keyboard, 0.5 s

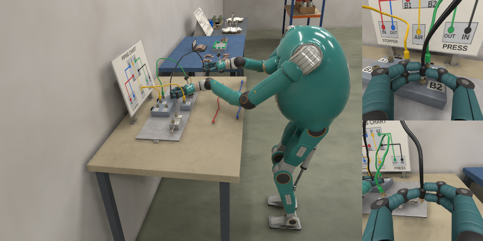R 87 618 1814, -98 14 12, 12 0 99, 5, tips 0 -13 129, 12 9 130, -12 10 131. L -119 676 1589, -99 16 -5, -5 4 100, 6, tips 0 12 129, 12 -11 130, -12 -10 132. Base. Camera 1604, -4 48 88, 100 8 0

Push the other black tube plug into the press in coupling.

R> x5 L> d1 r11 j1 x6 thumb 0 1 1 index 0 0 1 middle 0 0 1
